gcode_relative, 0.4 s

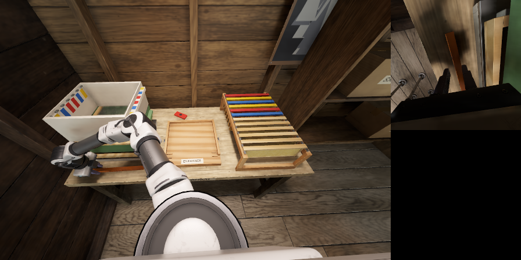R 581 510 49, 18 0 -98, 98 0 18, 29. Base. Camera 248 -4 730, 65 -4 -76, -5 -100 0

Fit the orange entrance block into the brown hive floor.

G91 G1 X6.1 Y0.5 Z-17.3 A0.0 B0.0 C0.5 S28.8
